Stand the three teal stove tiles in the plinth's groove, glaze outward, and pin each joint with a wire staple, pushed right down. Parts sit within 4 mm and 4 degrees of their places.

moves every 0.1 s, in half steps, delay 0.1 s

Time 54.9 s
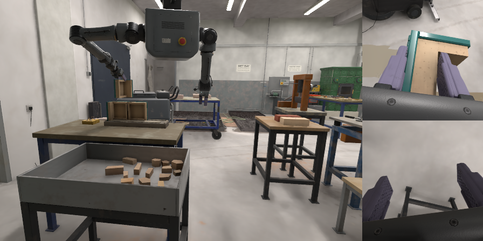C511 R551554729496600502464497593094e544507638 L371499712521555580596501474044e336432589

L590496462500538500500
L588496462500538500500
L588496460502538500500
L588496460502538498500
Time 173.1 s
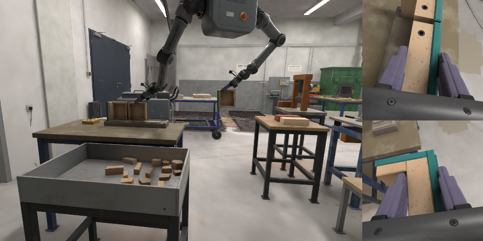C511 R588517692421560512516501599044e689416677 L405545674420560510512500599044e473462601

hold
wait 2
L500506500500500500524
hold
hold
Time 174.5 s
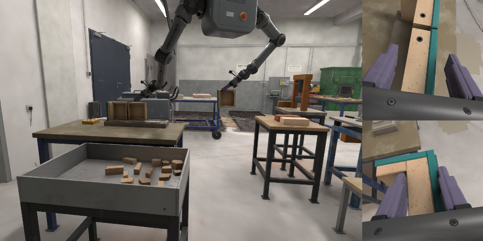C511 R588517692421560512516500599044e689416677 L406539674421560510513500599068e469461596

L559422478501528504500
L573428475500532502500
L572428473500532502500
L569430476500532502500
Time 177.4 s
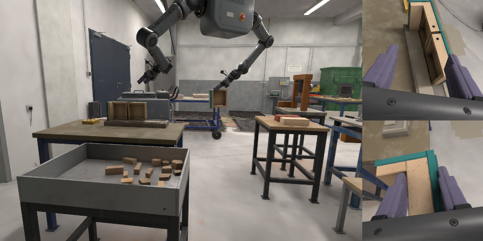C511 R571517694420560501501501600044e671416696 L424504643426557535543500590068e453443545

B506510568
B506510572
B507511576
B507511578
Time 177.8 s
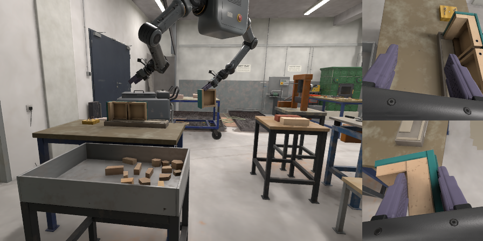C511 R543517692422560483479500598044e644416715 L412504609420557518522500598068e461443523

B507511580
B507512581
B507512582
B507512581
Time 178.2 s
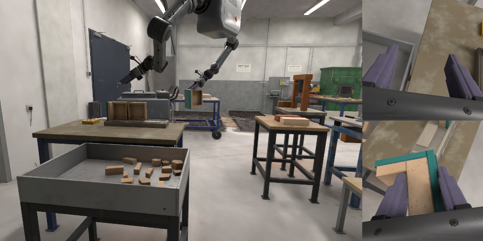C511 R515517683429560464455501590044e607416730 L408504571418557498497500600068e476443499

B507511579
B507511577
B506510573
B506510569
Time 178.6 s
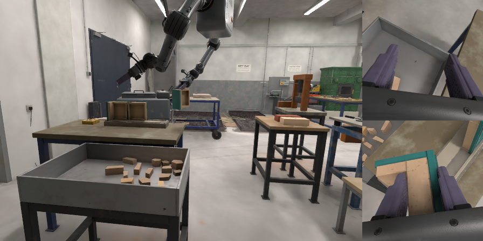C511 R490517668439560448435501576044e568416735 L413504533421557478473500596068e497443479

B506509564
B505508559
B504507552
B504506545
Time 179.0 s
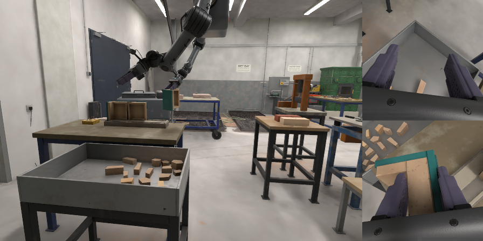C511 R473517651451560437421501562044e536416732 L424504503427557463455500589068e518443468

B504505538
B503505531
B502504523
B501502514
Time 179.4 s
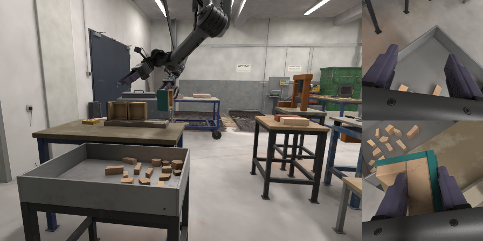C511 R465517640458560432415501553044e517416728 L433504488431557455445500583068e531443463

B501500506
B501499505
B502499510
B504498519
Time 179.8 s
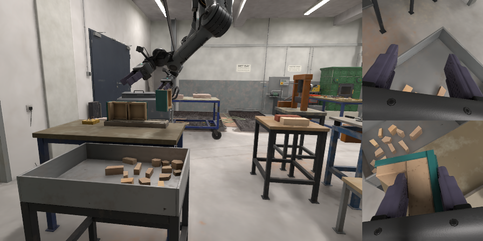C511 R462517637461560430413501549044e512416726 L437504483433557452442500581068e534443462

B507497528
B508496536
B510495543
B511494550
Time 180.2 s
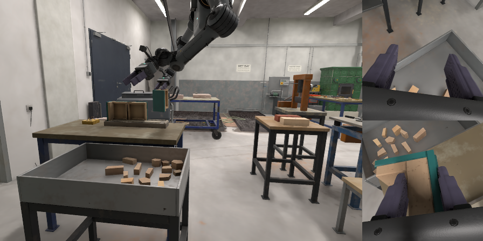C511 R456517631467560427409501542044e499416724 L443504476437557447435500576068e542443463

B513494557
B514494562
B516493567
B517492572
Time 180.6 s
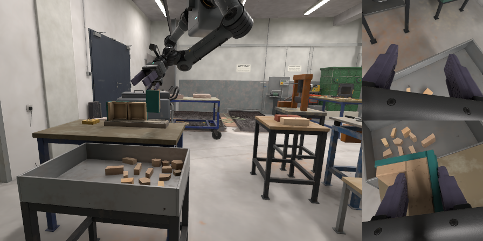C511 R446517620478560423404501528044e471416717 L456504464446557438425500566068e557443466

B517492576
B517492578
B518492580
B519492581
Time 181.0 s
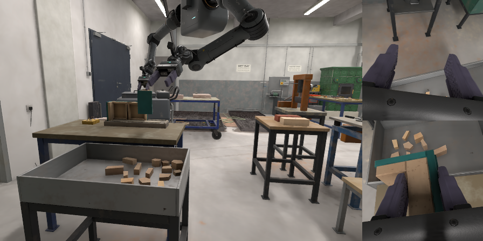C511 R433517597498560420400501503044e436416699 L481504449463557427411500545068e577443475

B519492582
B519492581
B518492579
B517492577
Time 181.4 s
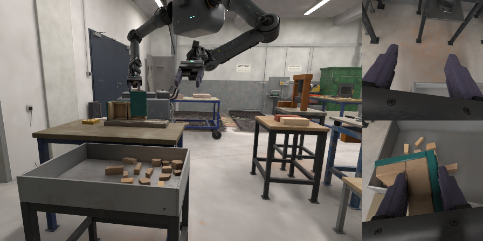C511 R426517574515560422402500481044e403416672 L506504441480557421403500524068e596443489

B517492574
B516493569
B515493564
B513494559
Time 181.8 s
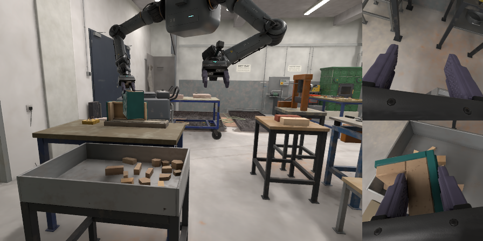C511 R425517547535560428410501457044e380416640 L536504439501557418400500499068e609443506

B512494553
B510495547
B509496539
B507497531
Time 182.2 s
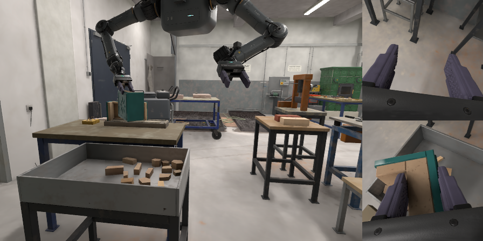C511 R427517532545560434417501444044e368416614 L553504441513557419401500484068e616443520

B505497523
B503498515
B502499507
hold
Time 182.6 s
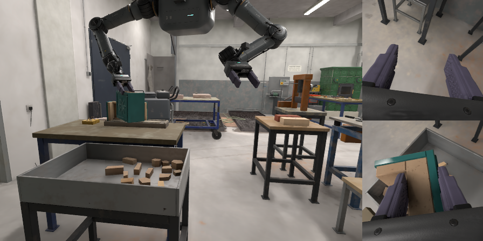C511 R430517523551560438423500436044e364416602 L564504444521557421403500475068e619443527

hold
hold
hold
hold
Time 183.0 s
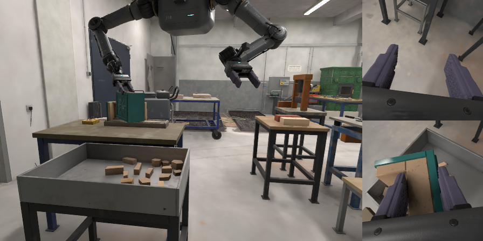C511 R430517523551560439423501436044e364416601 L564504444521557421403500474068e619443527

R496502523500498498500
R493508546500496498500
R492514571500494500500
R491514579500494500500
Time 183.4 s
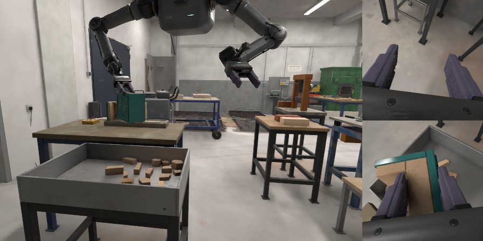C511 R429519529553560439424501435044e364415603 L564504444521557421403500474068e619443527

R491518587500494498500
R491520589500494498500
R491520587500492498500
R491518587502492498500
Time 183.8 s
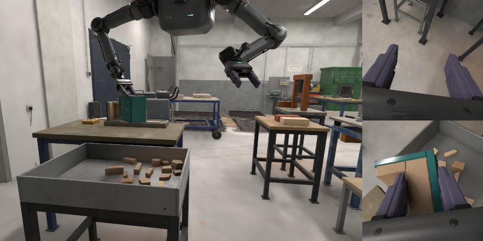C511 R428524548556559441428500431044e364414610 L564504444521557421403500474068e619443527

R489518588500492498500
R489520590500494498500
R491520589500494498500
R491518587502492498500
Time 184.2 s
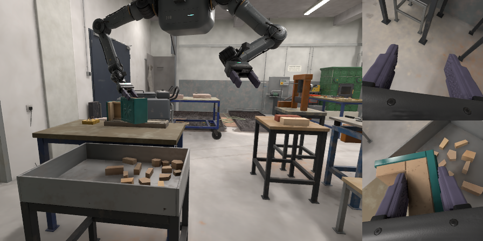C511 R426529567560557444431501427044e365414614 L564504444521557421403500474068e619443527

R491518587500492498500
R489520588500494500500
R492520591500492500500e509522504
R491518587500492498500e511526504
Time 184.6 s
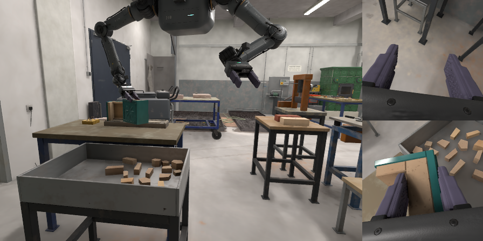C511 R425534587563557447435501424044e367417617 L564504444521557421403500474068e619443527

R490522582500494498500e516534511
R491526577502494498500e520536516
R495528558
R495530534500496500500
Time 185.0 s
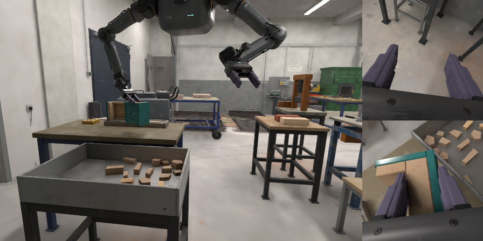C511 R424539602566556450439501421044e371424619 L564504444521557421403500474068e619443527

R496532519
R497534515
R498534511
R497530505
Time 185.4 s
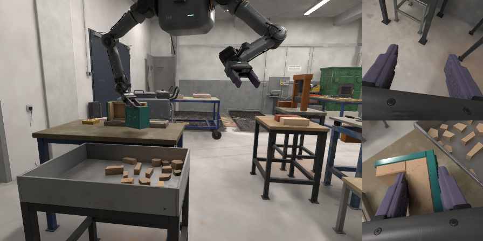C511 R423547608567556451441501420044e376432620 L564504444521557421403500474068e619443527

R498516500
hold
hold
hold
R498496500500500498500
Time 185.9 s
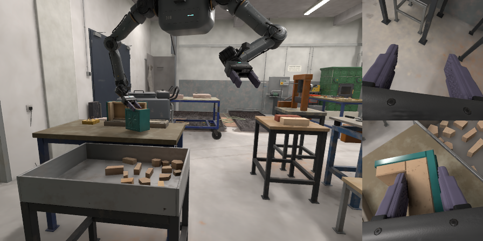C511 R423551608567556451440501420044e380437621 L564504444521557421403500474068e619443527

hold
R498498502
R498504500502500500500
R498510500
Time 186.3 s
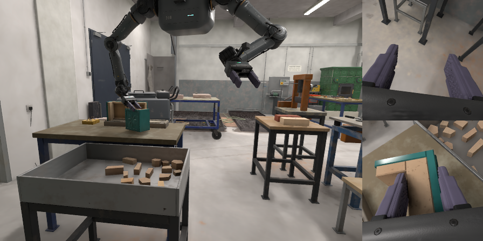C511 R423552609567556451440501420044e380437621 L564504444521557421403500474068e619443527

R498510500
R500504500502500502500
R504498497505500503500
R507494493505500507500
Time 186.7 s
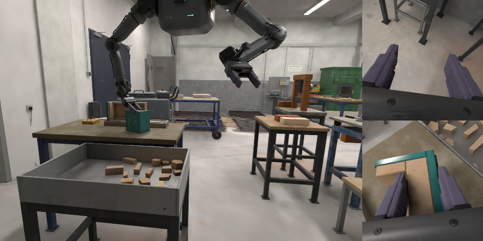C511 R424554608566558452440502420044e381439621 L564504444521557421403500474068e619443527

R514492489508500511500
R520492486511500514500
R523492483514498518500
R525494481514498518500
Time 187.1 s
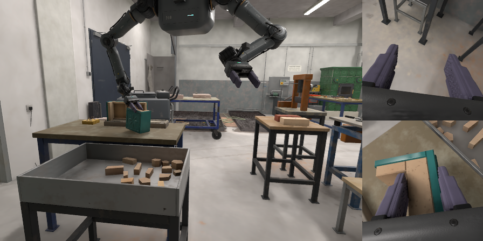C511 R427553605560567456440501420044e376433617 L564504444521557421403500474068e619443527

R527494480514500518500
R527496480514500520500
R529498480514500520500
R527500480514500518500
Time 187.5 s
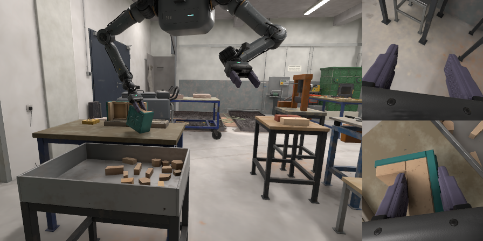C511 R433553601550579464441501420044e372428614 L564504444521557421403500474068e619443527

R527500482513500516500
R523502483513500514500
R522502485511500512500
R515500491506500509500
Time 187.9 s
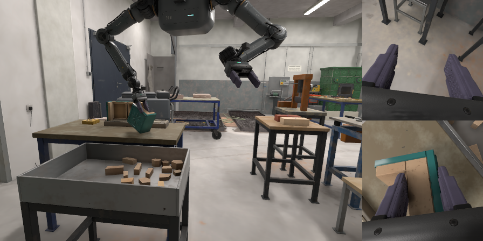C511 R439554597537589474440502420044e371428611 L564504444521557421403500474068e619443527

R507498496503500504500
hold
R498496500
hold
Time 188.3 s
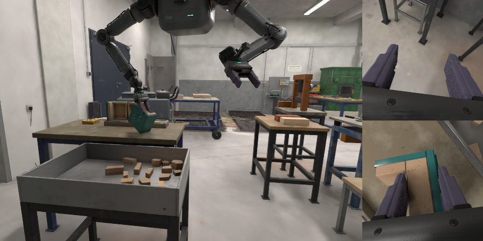C511 R440554596535590475440501420044e372430610 L564504444521557421403500474068e619443527

R502498498503500504500
R507500495505500507500
R515504491509500513500
R520506486511500516500e513526473
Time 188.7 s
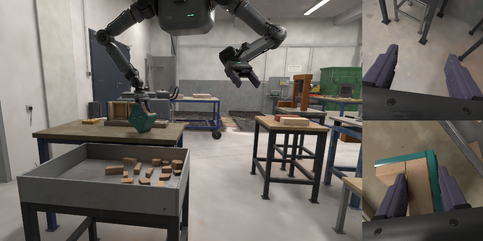C511 R441555595532592477440501420044e372431609 L564504444521557421403500474068e619443527

R525510483512500518500e518534466
R529512480514500520500e524538467
R531514480514500520500e528542468
R529516480514500520500e532544467
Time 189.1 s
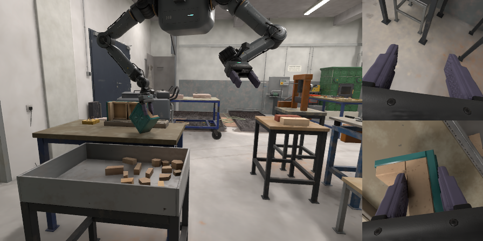C511 R447558591517598489440501420044e375437602 L564504444521557421403500474068e619443527

R527518480514500520500e538546468
R527518480514500520500e543548471
R527520480514500520500e551552478
R525522483515500522500e560554486
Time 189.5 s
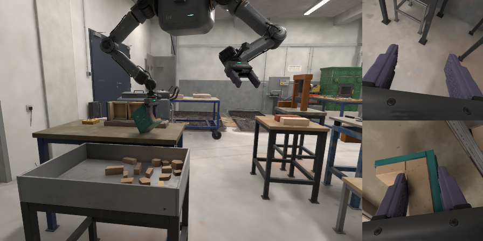C511 R453562587500600501440501420045e383447595 L564504444521557421403500474068e619443527

R523524483515498522500
R521526484515500522500
R519526484515500522500
R518526486514500520500
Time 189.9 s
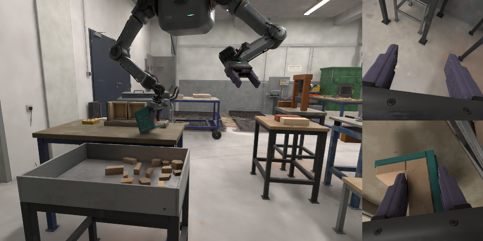C511 R457567584486598511440500420045e397459593 L564504444521557421403500474068e619443527

R516526489514500520500
R515526491514500520500
R513524491512500518500
R513522493511500516500
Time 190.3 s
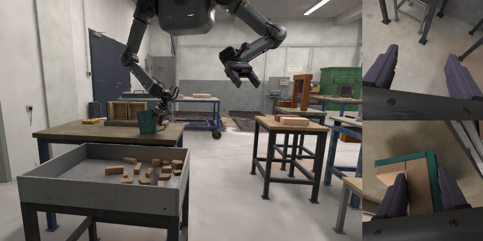C511 R460574581471593522440500420044e415468592 L564504444521557421403500474068e619443527

R511522494511500516500
R509520496511500514500
R505518497508500511500
R504514497506500509500
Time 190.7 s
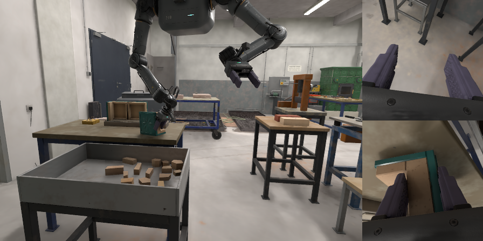C511 R463580580459586530440500420044e430471587 L564504444521557421403500474068e619443527

R504508497503500505500
R502504498503500504500
hold
hold
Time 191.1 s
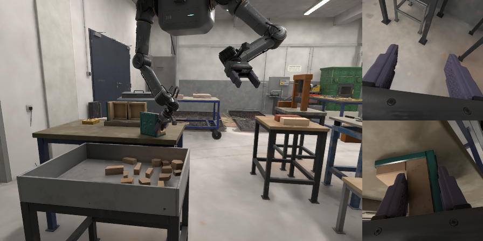C511 R463582579455583533440500420044e437472584 L564504444521557421403500474068e619443527

hold
hold
R500502500500500500528
hold
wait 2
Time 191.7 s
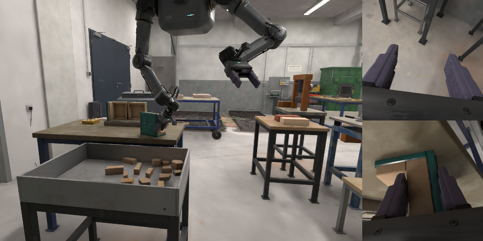C511 R463582579456583533440500420044e437471584 L564504444521557421403500474068e619443527

hold
hold
R502498500
R514490489
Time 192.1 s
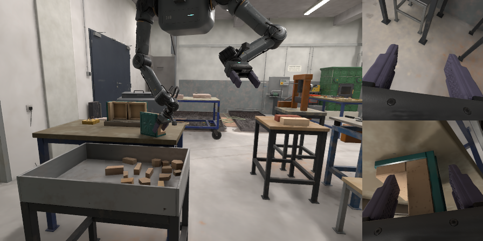C511 R463582579456583533440500420072e437472584 L564504444521557421403500474068e619443527

R529482480
R529474480495500493500
R520464486489500484500
R505456495483500477500
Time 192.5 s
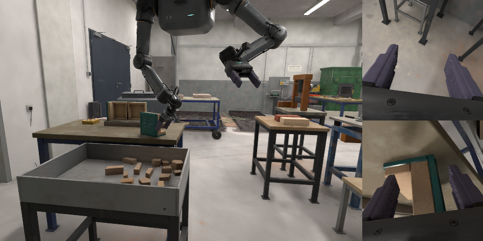C511 R469577575459586531440500420072e438472584 L565504444521557421403500474068e619443527

R503452495478500472500e402486542
R504450497478500470500
R502448500480498469500
R502448498480498469500
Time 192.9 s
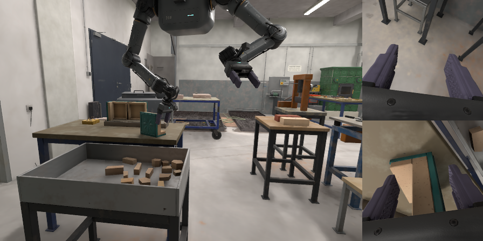C511 R469566574478596516440499420072e418469592 L564504444521557421403500474068e619443527

R500448500478500470500
R495446505480500469500
R486446513480500469500
R472448522480500469500e404418499
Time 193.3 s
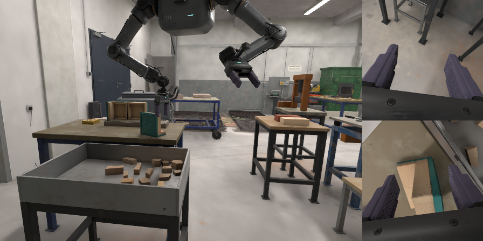C511 R469555575500600500441500419072e396457589 L564504444521557421403500474068e619443527

R461452530480500469500
R459462529478500470500
R464474524476500470500
R469488518476500470500
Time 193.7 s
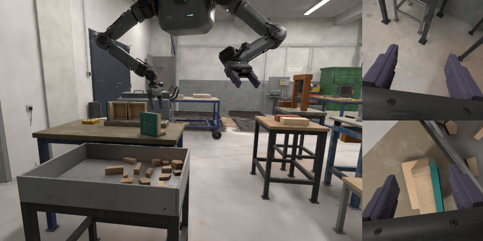C511 R461545581523596484441501420072e377440593 L564504444521557421403500474068e619443527

R473500518478500470500
R476506515478500470500
R478508515478500470500e496486544
R481508516478500470500e502494540
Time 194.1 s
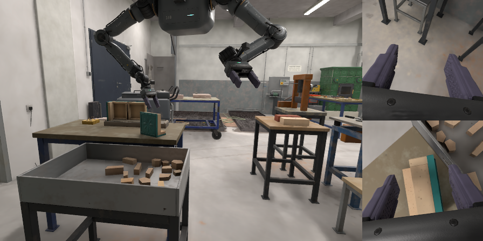C511 R456545585543584468440500420072e372433602 L564504444521557421403500474068e619443527

R481506516480500471500
R486504511483498477500
R489502506488498482500
R495502505494500489500
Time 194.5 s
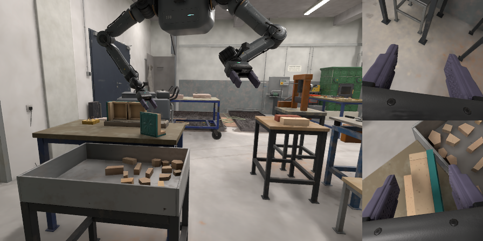C511 R452546587557571458441500419072e373433608 L564504444521557421403500474068e619443527

hold
hold
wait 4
R500500502
hold
